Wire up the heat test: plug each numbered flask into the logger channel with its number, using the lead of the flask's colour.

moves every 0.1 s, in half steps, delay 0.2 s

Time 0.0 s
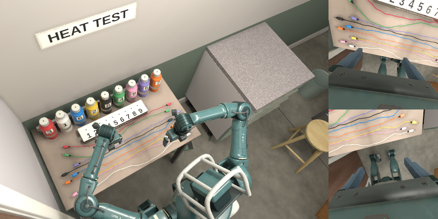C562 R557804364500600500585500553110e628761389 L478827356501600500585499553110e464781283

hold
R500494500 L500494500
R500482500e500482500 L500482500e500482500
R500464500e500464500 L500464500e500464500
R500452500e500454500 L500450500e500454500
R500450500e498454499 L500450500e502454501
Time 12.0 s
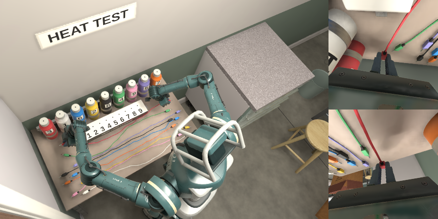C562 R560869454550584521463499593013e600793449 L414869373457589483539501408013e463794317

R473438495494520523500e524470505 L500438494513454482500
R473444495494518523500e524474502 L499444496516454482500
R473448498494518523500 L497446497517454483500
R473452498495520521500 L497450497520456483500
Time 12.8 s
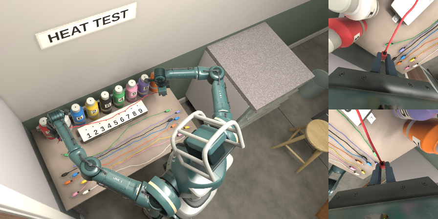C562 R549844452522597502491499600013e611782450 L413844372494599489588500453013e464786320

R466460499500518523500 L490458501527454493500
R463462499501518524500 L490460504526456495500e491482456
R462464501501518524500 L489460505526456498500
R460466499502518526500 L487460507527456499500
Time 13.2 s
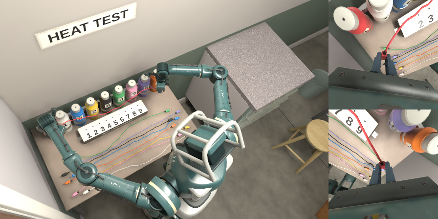C562 R541836452505600500505500600013e614780450 L411835372501600507599500485013e461783313

R458468499504518524500 L487464510527456502500
R453470501505518526500 L486464511527456505500
R449472499505518526500 L484466515527456508500
R443476496507518527500 L481468518528456509500
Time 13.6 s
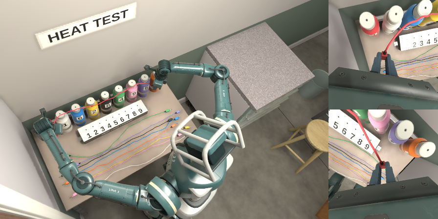C562 R533828452487599503518499598013e615779450 L409826374495596526598500518013e459780303

R435480493508516528500 L480470519528458512500
R425484486509516530500e477498500 L478470521527458513500
R417488480511518531500e468496498 L478472521525458515500
R403496466512518533500e445500495 L478476521525458517500
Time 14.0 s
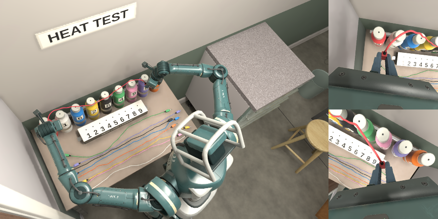C562 R520824451469594511531499595013e613779450 L405820378477589541588501548013e458780294

R393504453514516531500e427508490 L478484518525462520500
R389510440514512529500e415510484 L480486514521468522500
R394516433512510524500e406514477 L481492507518474519500e500498492
R399524425511508523500e403518469 L486496505515480516500
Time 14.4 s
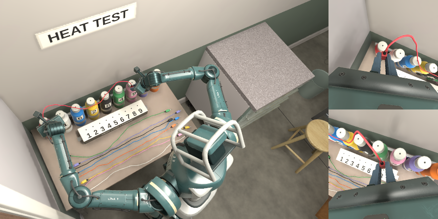C562 R498823442450583524543500591013e601779449 L400815382454576546570500571013e458779290

R405532416511508520500 L489500503512484516500
R417540411510506516500 L492510500510488513500
R431548408507504513500 L493514498508490511500
R448564406506502509500e422540445 L496522499506494509500
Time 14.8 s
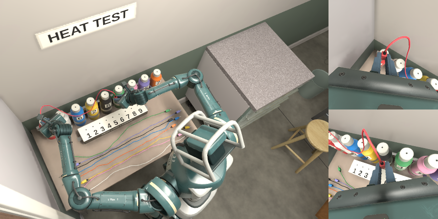C562 R477829426440572533548500588013e581782442 L397814383439565545560500580013e458780288

R462580409504502507500e432544444 L497528500503496506500
R476596429 L497536506503498503500
R482606453501500501500 L494540514
R475596488 L481536527501500501500
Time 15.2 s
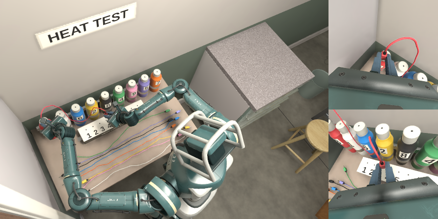C562 R467843406436567537550500587013e564791431 L397819383433560545556500583013e458783287

R464572521 L470528538
R463542536e488514481 L468520539e502504554
R471518533 L474510531
R484502521 L486500517
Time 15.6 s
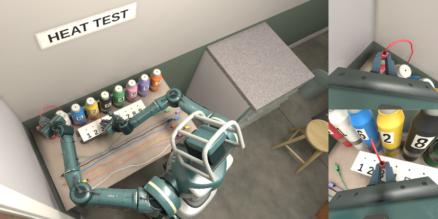C562 R461861405436567537550500587013e558803423 L392827389433559545556500583013e458787294

R494500506
hold
hold
L499500499
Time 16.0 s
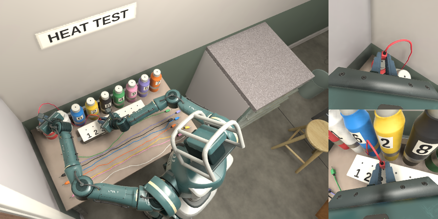C562 R458863409436567537550500587013e557804422 L389828392433559545556500583013e458787300

R499502499 L500502500503500503500
R494508494500500503500 L500508503507500510500
R494510491 L501510504508500511500
R497510497 L503512503
R500510500 L501508501
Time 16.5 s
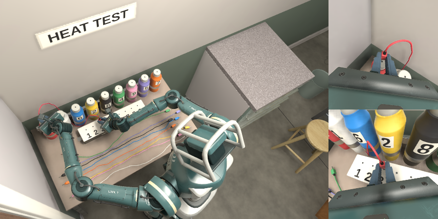C562 R457863408435566537550500587013e557804421 L389828392431555547556500583013e458788299

R500512500 L501510501
R500512500 L500514500
R500514500 L500516500
R500514500 L500514500
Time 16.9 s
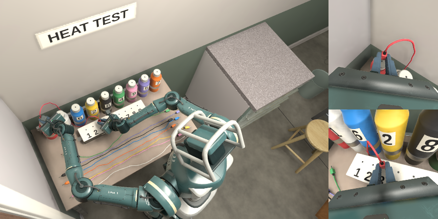C562 R457866408435566537550500587013e557806420 L390830393430553548556500583013e458790298

hold
hold
hold
R500526500497500494500 L497530500497500494500
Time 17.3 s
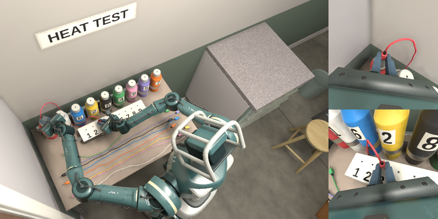C562 R457867408434565538550500587013e557807419 L390831393429552548556500583013e458791299

R499542501496500493500 L497548500494500491500
R499552501496500493500 L497560500493500490500
R499562501494500491500 L497570500492500489500
R499560501 L497572500
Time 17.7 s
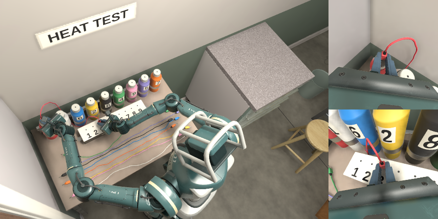C562 R457868408435566538550500587013e556808418 L390833393430552548556499583013e459792300

L497568500
R499560501492500489500
R499554501 L497562500
R500532500494500491500e499498499 L497536500493500493500e499494501
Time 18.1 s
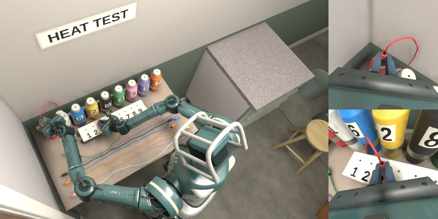C562 R457869408434565538550500587013e556810417 L390834393430552548556499583013e459793301

R500508500499500496500e501488507 L500508500497500497500
R500500500 L499500499
R500496500499500499500 L499496499499500499500
R500494500
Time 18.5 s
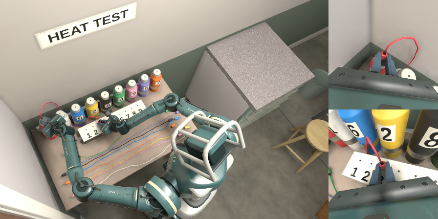C562 R457869408435566538550500587013e556808418 L390834393430553548556499583013e458791299

hold
hold
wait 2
R501494499501500501510 L500496500501500501510
R501494499501500501506 L500496500501500501506
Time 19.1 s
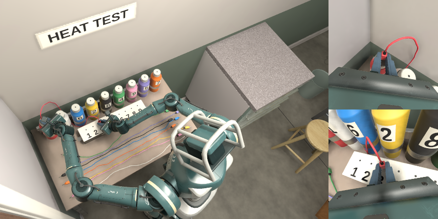C562 R457869408436567537550500587013e556808419 L390834393430554548556499583013e458791299

hold
hold
L500504500
hold
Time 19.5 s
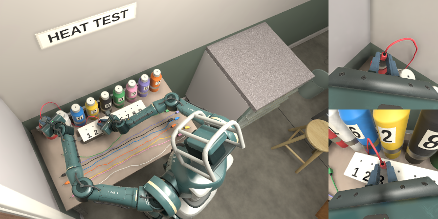C562 R457868408435566537550500587019e556807419 L389833393430553548556499583019e458791299

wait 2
R500502500
R500502500
hold
R501502499
hold
R500502500
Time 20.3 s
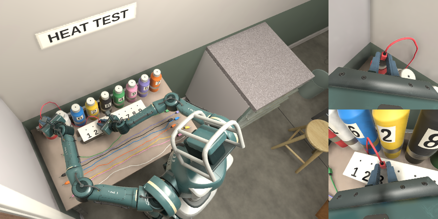C562 R457868408435566537550500587019e556807419 L389833393430553548556499583019e458791299

R501498499 L504500499
R514484492499498499500 L519490488496500499500
R529466486499498496500 L534478472494504494500
R548440481495496489500 L555468450490514487500
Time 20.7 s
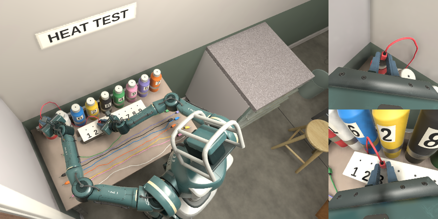C562 R457868407435566537550500587019e556808419 L390833393430553548556499583019e458791299

R564420477490492484500e527440549 L568472432483526480500
R574410484488488476500e539428554 L565480432479534478500
R577416493485484470500e542430549 L553494443479540478500
R579430504484482463500e544438543 L542504454478544480500
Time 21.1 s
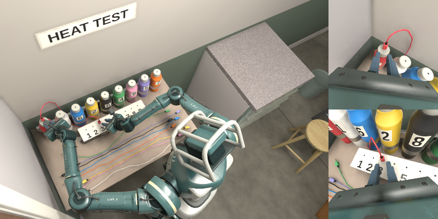C562 R467857404439572532547500588019e561799427 L400828383440562550564500577019e458786285

R580446514484480460500e546450539 L535508461476544481500
R583464523485480459500e545464532 L530512465476544484500e500496494
R583484526485480459500e542478526 L529514472476544487500e500494503
R583500528487478457500e538488522 L526518475476544490500e500496506
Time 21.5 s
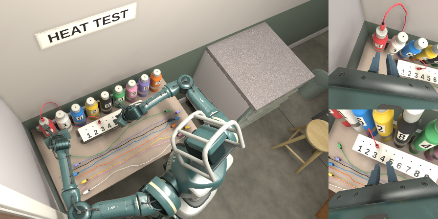C562 R483842404456588517535499594019e570787436 L410827372465577553584501554019e460782274

R583510534489478457500e532498519 L523518478475544491500e497500520
R583520537492478457500e528500515 L520520481475544494500e495498527
R583530537494476459500 L517520483476544495500
R581532541496476459500 L516520485476544498500
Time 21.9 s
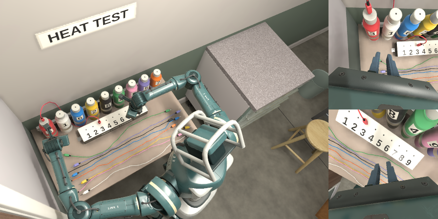C562 R501840410482598504520499598019e579783441 L415830366488588546597500525019e459782276

R581540541496476459500 L514524486475544500500
R581544541499476459500 L513526487474544502500
R581550544502474459500 L512526489476544504500
R581552544505472462500e508512503 L512526489476544507500
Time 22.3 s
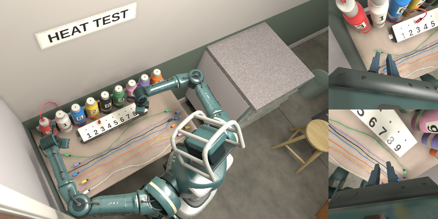C562 R519847419512599500502500600019e583785444 L419835363502595531600500492019e458782283

R580554545506472463500e504512501 L509528489477544508500
R580558545508472462500e503518500 L507528490479544510500
R576562544509472463500e501526499 L504530490479544512500
R566556539509476469500e497524497 L503530492480544514500
